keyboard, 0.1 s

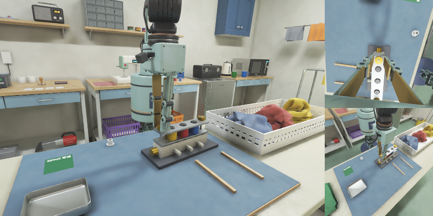R 3 209 544, 1 100 0, -49 0 87, 37. Base. Camera 354, 1 29 96, 100 -3 0

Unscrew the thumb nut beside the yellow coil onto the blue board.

> e9
